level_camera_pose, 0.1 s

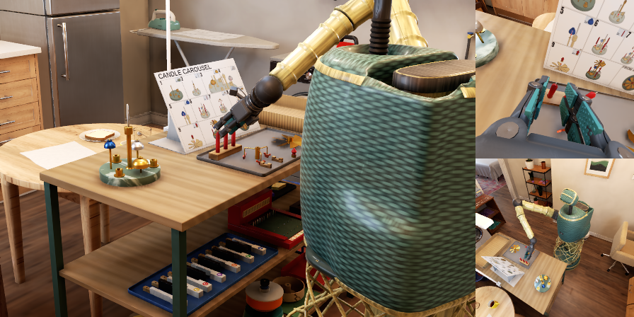R -28 589 1987, -57 67 47, 64 0 77, 32. Base. Camera 708, 1 33 94, 100 -2 0
R493647747443567547564500577032 B500500500

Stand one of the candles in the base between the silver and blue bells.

R492648747
